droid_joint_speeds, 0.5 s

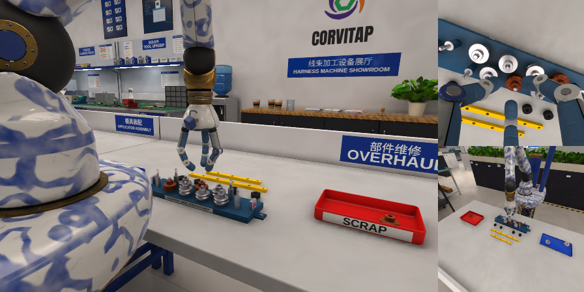R joints 33 29 37 128 -33 33 -51, 416 -4 923, 0 0 -100, 16 99 0, 31, tips 0 -23 147, 20 12 147, -20 12 146. Torso joints 590. Base. Camera -94 -361 1111, 84 50 -22, 52 -86 0

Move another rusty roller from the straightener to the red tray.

[0.00, 0.29, 0.15, -0.16, -0.37, 0.10, -0.88, 0.78, 0.000, 0.000, 0.000, 0.000, 0.000, 0.000, 0.000, 0.000, 0.000, 0.000, 0.000, 0.000, 0.000]
